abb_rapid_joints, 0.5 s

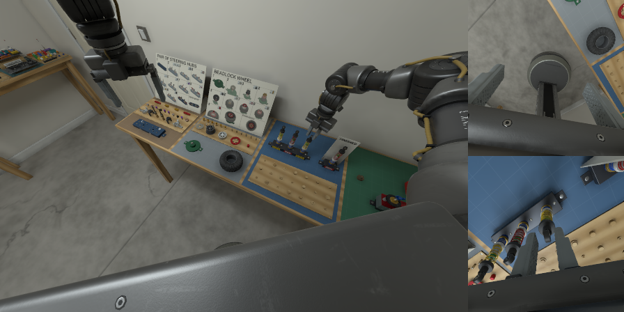R joints 97 47 -124 73 -63 13 -2, 562 -491 161, 0 0 -100, -88 -48 0, 24. L joints 129 16 -117 87 -78 38 157, 550 168 460, 0 0 -100, 0 -100 0, 110. Torso joints 904. Base. Camera 121 -15 724, 57 -11 -81, -20 -98 0
T_ROB_R: MoveAbsJ [97.0,47.5,-124.3,72.6,-63.3,13.1,-1.9], vmax, fine, tool0;
T_ROB_R: g_MoveTo 24.0;
T_ROB_L: MoveAbsJ [129.3,15.8,-116.7,87.5,-77.8,38.2,156.8], vmax, fine, tool0;
T_ROB_L: g_MoveTo 110.0;
Set_torso [904.2];
Set_base [0.0,0.0,0.0];

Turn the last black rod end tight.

T_ROB_R: MoveAbsJ [96.9,47.4,-124.3,72.3,-63.2,13.2,-2.0], vmax, fine, tool0;
T_ROB_R: g_MoveTo 0.0;
T_ROB_L: MoveAbsJ [129.3,15.8,-116.8,87.3,-77.8,38.3,156.6], vmax, fine, tool0;
